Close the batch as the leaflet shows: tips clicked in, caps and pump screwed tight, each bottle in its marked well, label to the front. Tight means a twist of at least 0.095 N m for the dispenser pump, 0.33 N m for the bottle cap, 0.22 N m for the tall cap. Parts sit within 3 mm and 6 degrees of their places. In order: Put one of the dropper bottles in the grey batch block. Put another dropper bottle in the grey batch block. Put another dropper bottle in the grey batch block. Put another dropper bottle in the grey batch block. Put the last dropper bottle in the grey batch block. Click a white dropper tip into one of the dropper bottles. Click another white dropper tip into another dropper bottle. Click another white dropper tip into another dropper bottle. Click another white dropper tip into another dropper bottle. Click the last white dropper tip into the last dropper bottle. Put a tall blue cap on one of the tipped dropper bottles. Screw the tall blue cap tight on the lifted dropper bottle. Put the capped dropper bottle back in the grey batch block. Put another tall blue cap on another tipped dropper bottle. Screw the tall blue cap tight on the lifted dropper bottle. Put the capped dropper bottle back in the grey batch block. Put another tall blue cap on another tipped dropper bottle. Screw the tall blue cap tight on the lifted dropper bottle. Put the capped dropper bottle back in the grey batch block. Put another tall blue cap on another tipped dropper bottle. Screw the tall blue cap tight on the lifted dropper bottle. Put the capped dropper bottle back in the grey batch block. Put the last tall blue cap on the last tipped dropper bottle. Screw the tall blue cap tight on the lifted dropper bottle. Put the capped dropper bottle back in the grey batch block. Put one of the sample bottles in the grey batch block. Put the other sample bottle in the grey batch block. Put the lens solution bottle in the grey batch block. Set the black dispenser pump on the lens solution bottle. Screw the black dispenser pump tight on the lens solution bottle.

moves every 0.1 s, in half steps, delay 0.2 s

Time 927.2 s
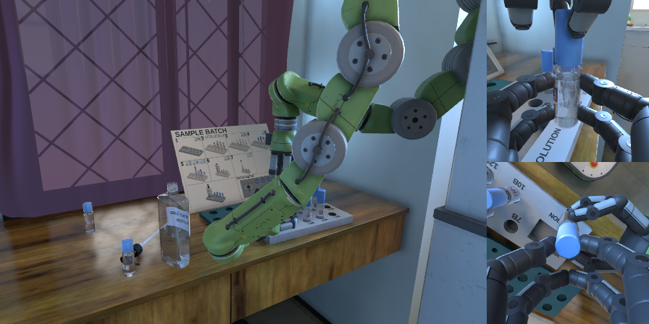C514 R524569470500600500469500405016t518485645i518517646m482505641r482496641e598522454 L527587467566500575575500434019t518516644i518482646m482482646r482516645e533529404

Rt500533480i499454468 Lt500501499i500498500m500498500r500500499
Rt500533481i499454469m500469478r500531478 Li500498500m500499500r500501500
Rt500532481i499455469 Lt500505500i500493500m500494500r500506500
Rt500532482i499455470r500530479 Lt500510502i500491500m500492500r500510501
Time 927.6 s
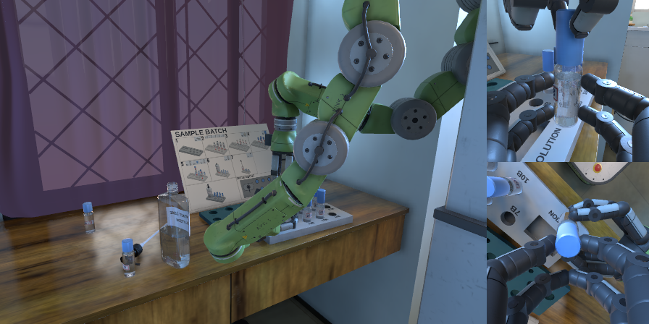C514 R524569470500600500477500403016t519485645i518517646m482505641r482496641e598522454 L527588467565500576576500435024t518519645i518479647m482479646r482518645e534529403

Ri499455470 Li500493500
Ri499455470m500470479 Lt500505501m500496500
Ri499455470 Lt500501501i500499500m500499500
Ri499455470
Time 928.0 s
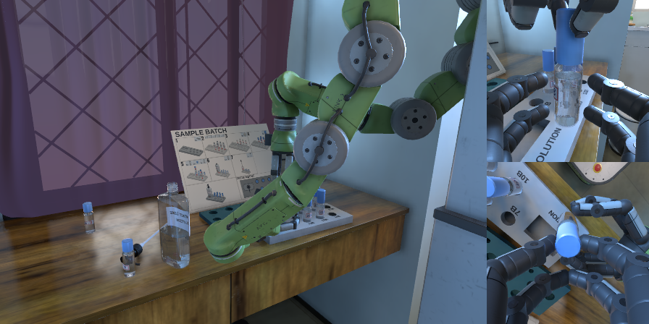C514 R524569470500600500477500403016t519485646i518517646m482505641r482496641e598522454 L527588467565500576576500435040t518528646i518472647m482472646r482526646e534529403

Ri499456470
Ri499456470
Rt500531482i499456470
R504498502i499456470
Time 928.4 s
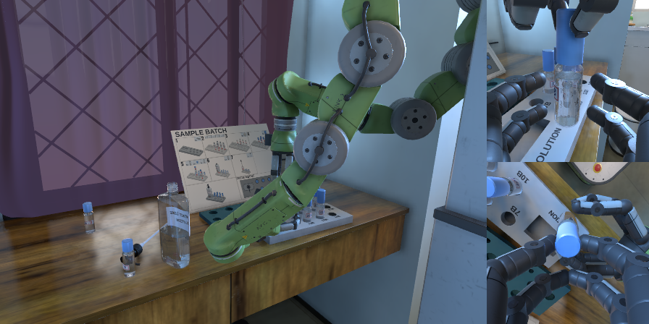C514 R524569470500600500476500403016t519485646i518517646m482505641r482496641e598522454 L527588467565500576576500435042t518529647i518471647m482471646r482528646e533529403

R515498515i499456470
R530498528500504500500t500532482i499455470
R547498539500526500500i499455470
R560498541500552500500i499455470
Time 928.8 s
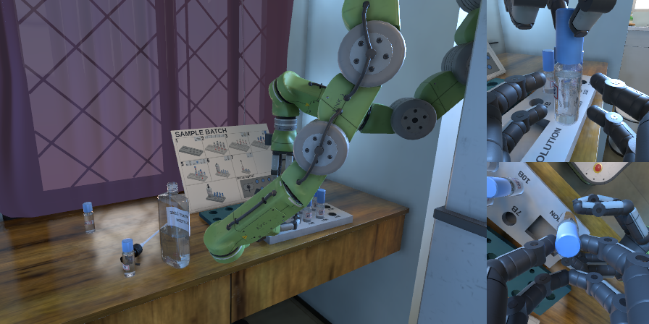C514 R525569471500600500477500403016t519485646i518517646m482505641r482496641e599522455 L527588467565500576576500435042t518529647i518471647m482471646r482528646e533529403

R570498526500576500500i499455470
R576496507500590500500i499456470
R580496495500596500500i499456470
R580494491500596500500i499456470
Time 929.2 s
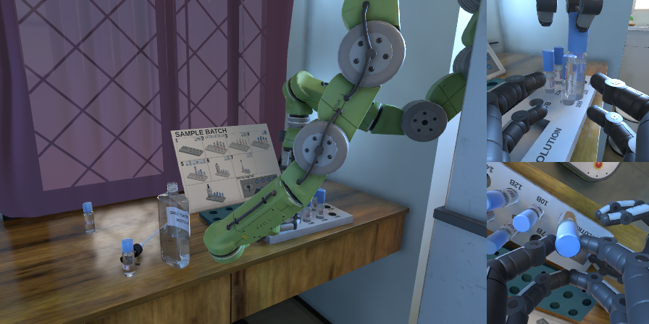C514 R536569479499600500446499416016t519485646i518517646m482505641r482496641e608523455 L527588468565500576576500435042t518529647i518471647m482471646r482528646e533529403

R578494490501598498500i499456470
R579496493499598497500i499456470
R578496503498598499500t499531482i499456470
R574494515500596500500i499456470
